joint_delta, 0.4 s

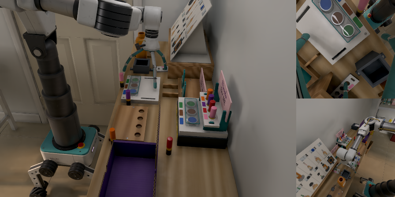R joints 83 15 -106 104 81 -82 -19, 476 28 853, -5 -13 -99, -34 93 -10, 175, tips 0 -124 183, 107 62 182, -108 62 182. Torso joints 417. Base. Camera 572 -964 1486, -8 79 -61, 99 10 1

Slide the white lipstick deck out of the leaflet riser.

R500549498550495500525499t500500500i500500500m501500500 B500500500
